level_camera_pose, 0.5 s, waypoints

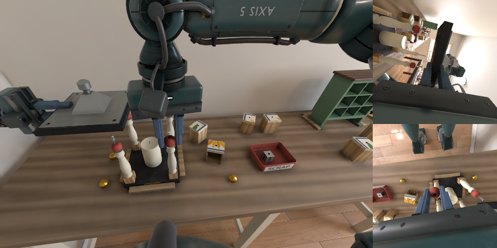R -34 215 217, 0 100 -1, -97 -1 -23, 24. L -296 208 315, 99 1 11, 1 -100 0, 16. Base. Head -7 39. Camera 457, 0 63 78, 100 0 0
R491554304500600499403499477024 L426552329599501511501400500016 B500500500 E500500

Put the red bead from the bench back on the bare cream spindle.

R489555322500600499403500477018 L426552329599500511500400500012 E501500
